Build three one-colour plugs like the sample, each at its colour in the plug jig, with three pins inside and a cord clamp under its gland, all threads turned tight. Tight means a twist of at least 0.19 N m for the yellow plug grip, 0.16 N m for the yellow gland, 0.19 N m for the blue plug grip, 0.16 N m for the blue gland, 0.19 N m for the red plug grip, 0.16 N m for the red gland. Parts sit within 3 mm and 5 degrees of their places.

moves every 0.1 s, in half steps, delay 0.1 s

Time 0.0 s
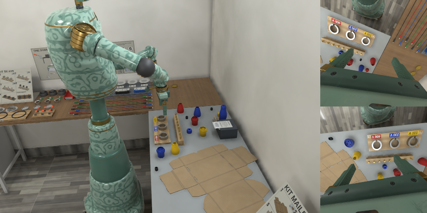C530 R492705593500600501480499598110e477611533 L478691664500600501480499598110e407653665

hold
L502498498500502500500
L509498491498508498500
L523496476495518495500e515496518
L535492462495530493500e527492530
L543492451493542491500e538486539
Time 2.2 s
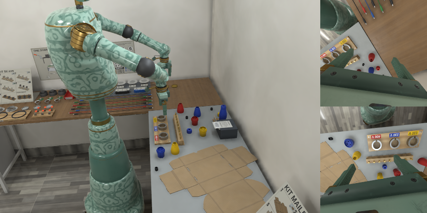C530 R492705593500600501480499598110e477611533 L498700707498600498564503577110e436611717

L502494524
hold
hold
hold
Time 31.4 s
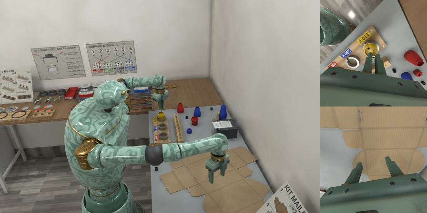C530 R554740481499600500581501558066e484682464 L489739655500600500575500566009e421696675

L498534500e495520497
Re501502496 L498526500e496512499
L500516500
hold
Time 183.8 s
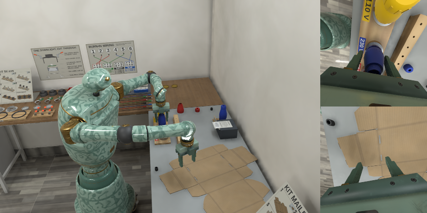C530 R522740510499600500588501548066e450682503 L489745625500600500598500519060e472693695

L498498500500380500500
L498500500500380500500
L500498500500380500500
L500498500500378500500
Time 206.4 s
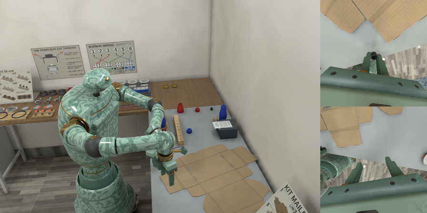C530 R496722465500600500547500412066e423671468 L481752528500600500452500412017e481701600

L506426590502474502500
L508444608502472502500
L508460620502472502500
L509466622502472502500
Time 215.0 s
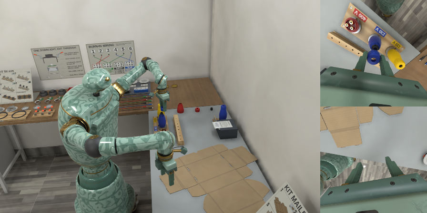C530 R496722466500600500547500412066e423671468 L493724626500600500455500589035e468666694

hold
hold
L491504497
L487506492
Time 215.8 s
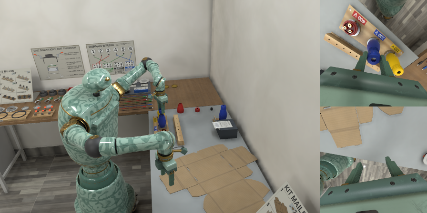C530 R496722465500600500547500412066e423671468 L490727625500600500452500588035e468666694

L498516500
L498518500500508500500
L500512500500546500500
L498506500500588500500
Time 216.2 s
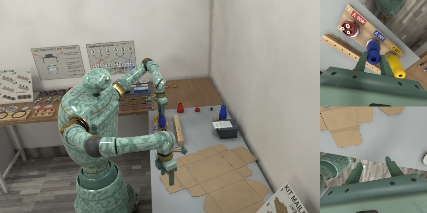C530 R496722466500600500547500412066e423671468 L490730625500600500454500589035e469668694

L500506500500612500500
L500506500500618500500
L500506500500618500500
L498506500500616500500
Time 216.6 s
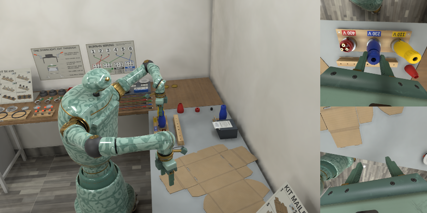C530 R495722466500600500547500412066e423671468 L490730625500600500524500597035e470672694

L498506500500618500500
L498506500500618500500
L498506500500618502500
L498506500500616502500e504514499
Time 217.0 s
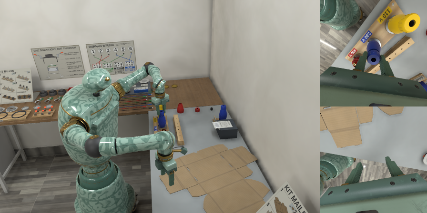C530 R495722466500600500547500412066e423671468 L490730625500600500589500546035e471676695

L498506500498616500500
L498506500498618500500
L498506500498618502500
L498506498500616502500
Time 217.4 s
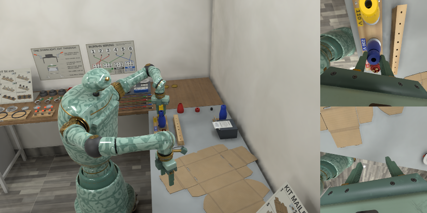C530 R495722466501600500547500412066e423671468 L490730625500600500594500465035e472679695

L498506498498618500500
L498504500498618500500
L498504500498618502500
L498504498500618502500e504514499
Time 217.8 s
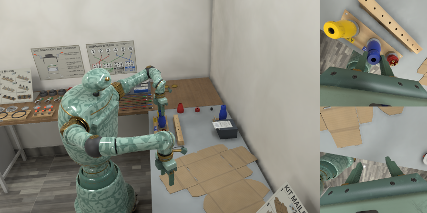C530 R495722466500600500547500412066e423671468 L490730625500600500537500407035e473683695

L498504498498618500500
L498504500498616502500
L498504500498618502500
L498504498498618502500
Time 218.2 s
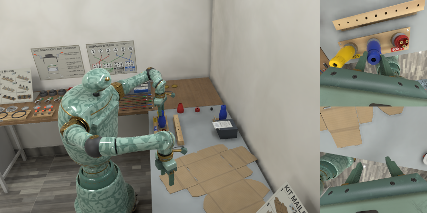C530 R495722466500600500547500412066e423671468 L490730625500600500455500411035e473686694

L498504498498618502500
L498504500498610502500
L498504500498572500500
hold
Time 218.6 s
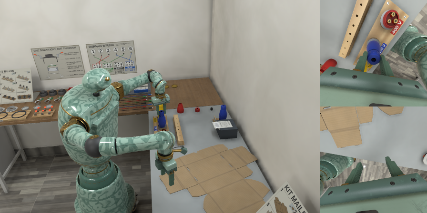C530 R496722466500600500547500412066e423671468 L490731625500600500404501473035e474691694

hold
L498502498500500502500
hold
hold
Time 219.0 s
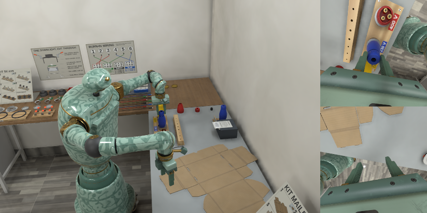C530 R495722466500600500547500412066e423671468 L490731625501600500401501484035e474691694

L498504500500502502510
L498504500500502502509
L498500500498492500500
L498496500500450500500
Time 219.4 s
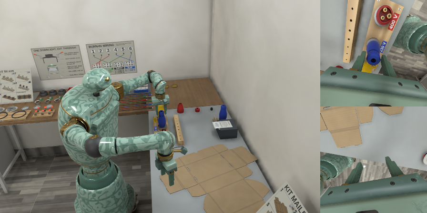C530 R496722466500600500547500412066e423671468 L490731625500600501401500485044e474691693

L498494500500408500500
L500494498500386500500
L500496500500380500500e495474505
L500498500502380500500
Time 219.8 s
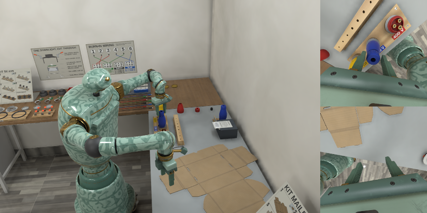C530 R496722465500600500547500412066e423671468 L490730625500600500424500436044e474689694

L498498500502380500500
L498498500500382500500
L498500502500382498500
L500500502502380500500
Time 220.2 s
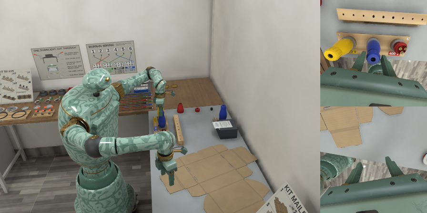C530 R496722465500600500547500412066e423671468 L489730625499600500500500400044e473684695

L500498500502382500500
L500498498500382500500
L498498500500382500500
L498500502500380500500
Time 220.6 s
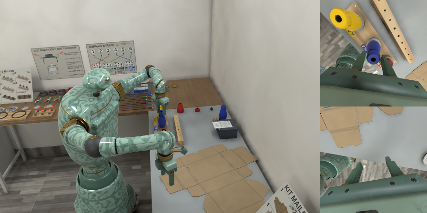C530 R496722465500600500547500412066e423671468 L490730625500600500576500435044e472681695

Re500500500 L498500500502380500500e496476499
L498500500502380500500
L500498500500380500500
L500498500500382500500
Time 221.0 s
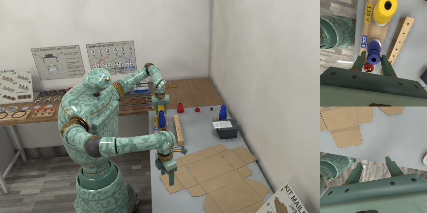C530 R496722466500600500547500412066e423671468 L490730625500600500599500517044e471677695

L500498500500380500500
L498498500502380500500
L498498500502382500500
L498498502500382498500
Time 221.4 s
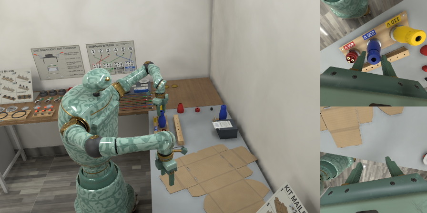C530 R496722466500600500547500412066e423671468 L490730625500600500551500586044e470673694

L500500502500390498500e492476499
L498500500500428500500
hold
hold
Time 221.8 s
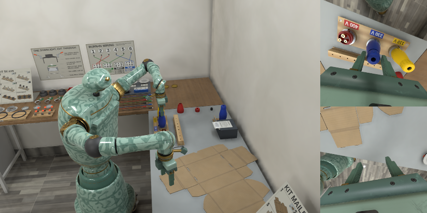C530 R495722466500600500547500412066e423671468 L490730625500600500481500598044e469669694

hold
L500498502500500500460
L500498500500500500460
L498498500500500500465
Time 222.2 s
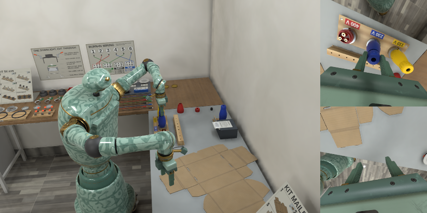C530 R496722466500600500547500412066e423671468 L490730625500600500479500598035e469669694

hold
L498500500500508500500
L500500500500550500500
L500500500500594500500
L498500500498618500500
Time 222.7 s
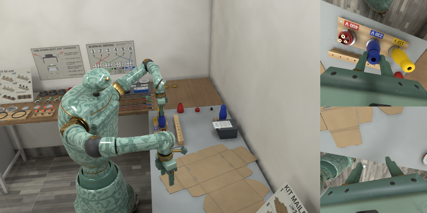C530 R495722466500600500547500412066e423671468 L490730625500600500493500600035e470670694

L498500500498620500500
L498500500498624500500
L498500498500624500500
L498500498500622502500
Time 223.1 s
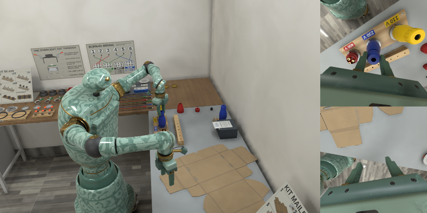C530 R496722466500600500547500412066e423671468 L490730625500600500571500570035e470675695

L498500498498622502500
L498500500498622502500
L498500500498620502500e502514502
L498500500498620502500
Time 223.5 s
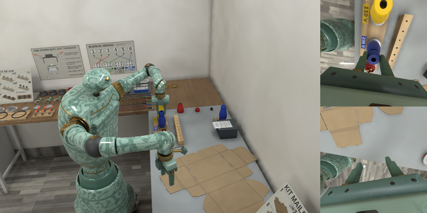C530 R496722466500600500547500412066e423671468 L490731625500600500599500488035e472679695

L496500499500622500500
L496500499500622500500
L498500500500622502500
L498500500498622502500
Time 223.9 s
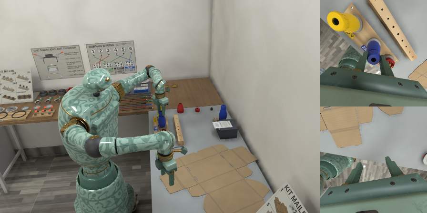C530 R496722466500600500547500412066e423671468 L490731625501600500554500416035e472682695

L498500500498622502500
L498500500500622500500e502510500
L498500500500622500500
L498500500500624500500
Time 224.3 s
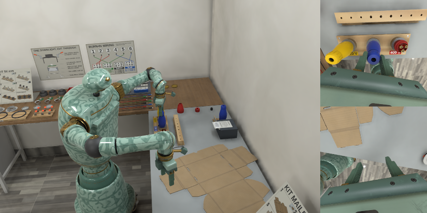C530 R496722466500600500547500412066e423671468 L490731625500600500469500405035e473686694

L498500500500622502500
L498500500500622502500
L498500500498614500500
L498500500498572500500
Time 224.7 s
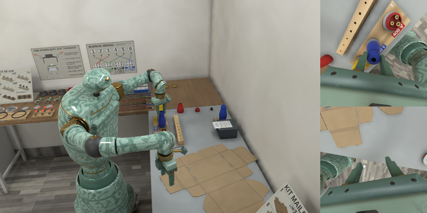C530 R496722466500600500547500412066e423671468 L490731625500600501407500464035e474689694

hold
L498500498500504500500
hold
L498500500500500500510
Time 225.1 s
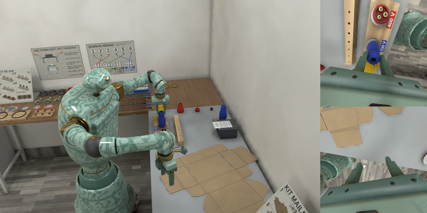C530 R496722466500600500547500412066e423671468 L490731625500600500400500495035e474691694

hold
hold
hold
hold
hold
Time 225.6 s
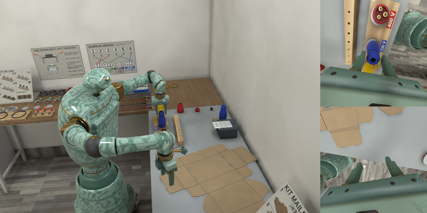C530 R496722466500600500547500412066e423671468 L489731625500600500400500496045e474691694

L500498500500492500500
L500498500500450500500
L500498500500406500500
L498498500500384500500
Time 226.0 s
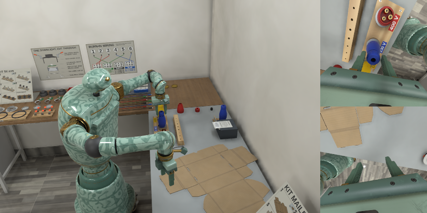C530 R496722466500600500547500412066e423671468 L490731625500600500404500472045e474691694

L498498500500378500500
L498498500500378500500
L500498500500378500500
L500500500502378500500
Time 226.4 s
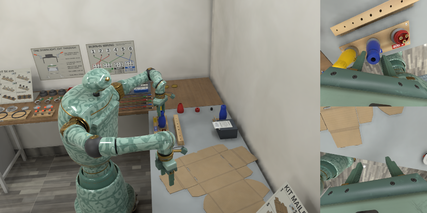C530 R496722466500600500547500412066e423671468 L489731625500600500461500408045e473687694

L498500500502378500500
L498498500500378500500
L500498502500378500500e494476501
L500498500502378500500
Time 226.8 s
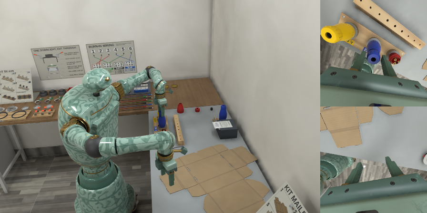C530 R496722466500600500547500412066e423671468 L489731625500600500546500411045e472683695

L498498500502378500500
L498498500500378500500
L500500502500378500500
L498500500502376500500
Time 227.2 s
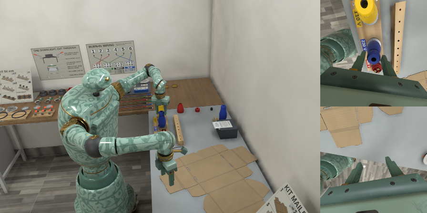C530 R496722466500600500547500412066e423671468 L490731625500600499598500481045e472679695

L498498500502378500500
L500498500500378500500
L500498500500378498500
L498498500500378500500e493474497
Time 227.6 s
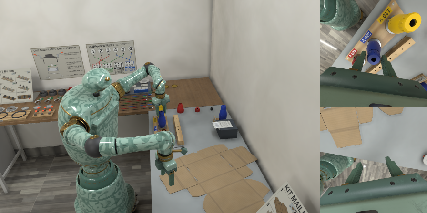C530 R496722466500600500547500412066e423671468 L490731625500600500577500564045e471676695

L498498500500378500500
L500498500500378500500
L498498500502386500500
L498500502500428500500
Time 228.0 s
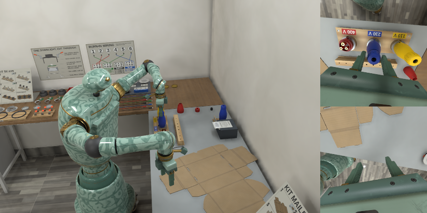C530 R496722466500600500547500412066e423671468 L490731625500600500499500600045e470671694

L498500500500472500500
hold
L500498500
L500498500500502500460
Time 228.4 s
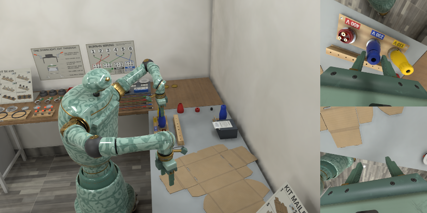C530 R496722466500600500547500412066e423671468 L489731625500600500477500597045e469669694

L500498500500502500460
L498500500500500500460
L498500500500500500490
L498500500500508500490
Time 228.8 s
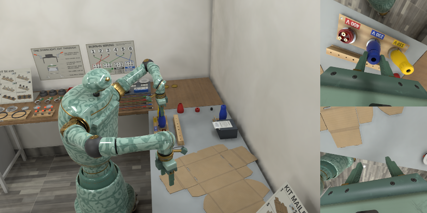C530 R496722466500600500547500412066e423671468 L490731625500600500477500597034e469669694

L498500500500550500490
L498500500500594500500
L498500500498616500500
L498500500498622500500
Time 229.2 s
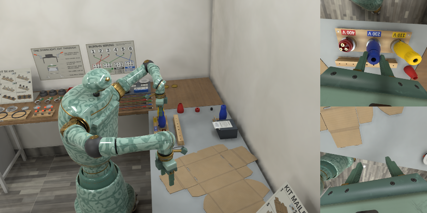C530 R496722466500600500547500412066e423671468 L490731625500600500522500598034e470671694

L498500500500624500500
L498500498500622502500
L498500498498622502500e504516501
L498500500498622502500
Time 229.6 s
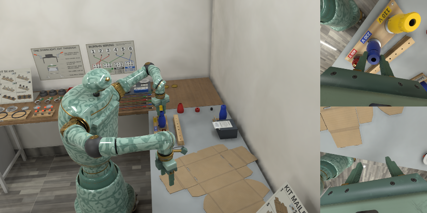C530 R496722466500600500547500412066e423671468 L490731625500600500590500544034e471676695

L498500500498622502500
L498500498498622502500
L498500498498622502500
L498500500498622502500
